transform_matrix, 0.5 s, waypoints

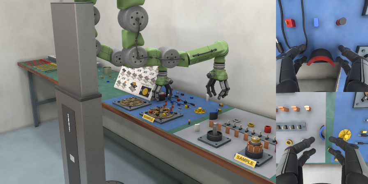R 539 -347 136, 0 0 -100, -1 100 0, 36, tips 18 -26 146, 18 26 147, -18 26 147, -18 -26 146. L 523 66 22, -1 0 -100, -100 5 1, 85, tips 18 51 147, 18 -51 147, -18 -51 147, -18 50 147. Base. Camera -737 -1246 641, 60 74 -30, 78 -63 -2
right matrix: -1.000 -0.005 -0.002 0.539 -0.005 1.000 0.001 -0.347 0.002 0.001 -1.000 0.136; gripper: 0.036; thumb: 0.018 -0.026 0.146; index: 0.018 0.026 0.147; middle: -0.018 0.026 0.147; ring: -0.018 -0.026 0.146
left matrix: -0.047 -0.999 -0.008 0.523 -0.999 0.047 0.004 0.066 -0.004 0.008 -1.000 0.022; gripper: 0.085; thumb: 0.018 0.051 0.147; index: 0.018 -0.051 0.147; middle: -0.018 -0.051 0.147; ring: -0.018 0.050 0.147
base: 0.000 0.000 0.000

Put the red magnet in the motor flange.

right matrix: -1.000 -0.005 -0.003 0.539 -0.005 1.000 0.001 -0.347 0.003 0.001 -1.000 0.136
left matrix: -0.047 -0.999 -0.008 0.525 -0.999 0.047 0.004 0.063 -0.004 0.009 -1.000 0.022; gripper: 0.074; thumb: 0.018 0.045 0.147; index: 0.018 -0.043 0.147; middle: -0.018 -0.043 0.147; ring: -0.018 0.044 0.147
